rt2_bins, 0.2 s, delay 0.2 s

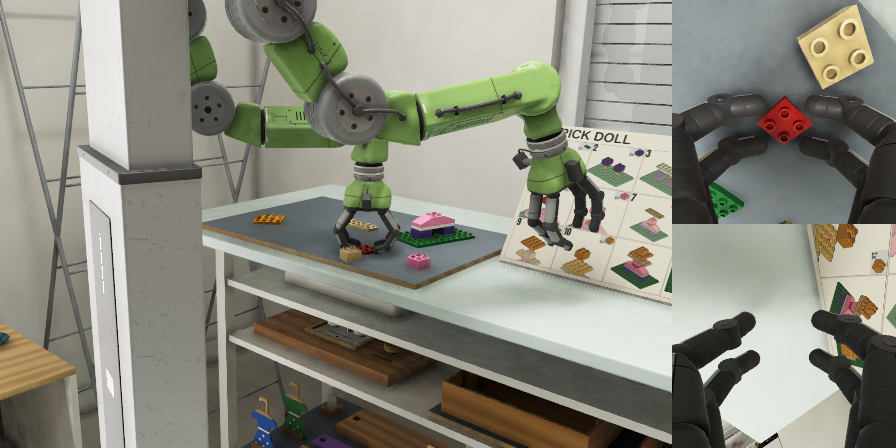R 523 -277 122, 39 -7 -92, 92 -4 40, 44, tips 18 -30 147, 18 30 146, -18 30 146, -18 -30 146. L 357 89 13, 0 0 -100, -81 59 0, 26, tips 19 22 131, 18 -20 131, -18 -21 131, -18 20 131. Base. Camera -381 -1041 416, 49 83 -25, 86 -50 2

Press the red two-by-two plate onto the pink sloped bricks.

0 128 128 128 128 128 128 166 128 128 128 128 128 128 128 128 128 128 128 128 128 128 128 128 128 128 226 128 126 128 128 130 128 128 130 128 128 126 128 128 128 128
